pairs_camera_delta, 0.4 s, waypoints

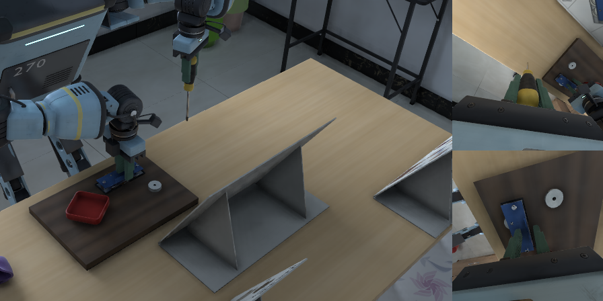R -257 53 1582, -9 78 62, 70 49 -52, 25. L -95 -198 1620, -8 78 62, -40 55 -74, 29. Base. Camera 1895, 8 -77 -63

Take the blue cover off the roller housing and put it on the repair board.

R: position x=+0 y=+5 z=+3 rotation rx=+0.0 ry=+0.0 rz=-0.1 | L: position x=+0 y=+0 z=+0 grip=-29 | base forward=+0 left=+0 turn_left=+0.0
